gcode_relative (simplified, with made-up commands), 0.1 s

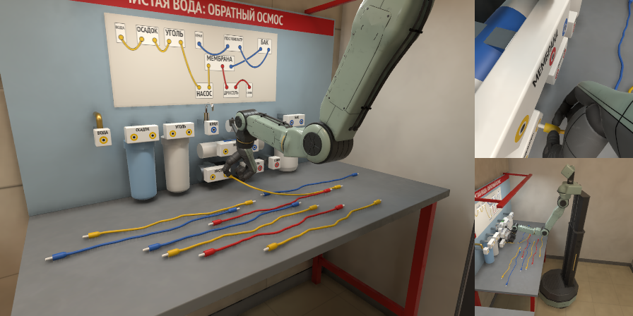R 674 -166 52, 53 37 -76, -25 -79 -56, 1, tips 22 41 129, 25 68 130, 8 54 76, -14 52 67. Base. Camera -41 609 396, 64 -73 -24, -76 -65 -1

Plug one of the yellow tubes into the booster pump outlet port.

G91 G1 X1.2 Y0.4 Z-0.2 A0.0 B0.0 C0.0 S0.0
M100 (thumb) 1.0 4.0 -2.0
M100 (index) 1.0 -4.0 -2.0
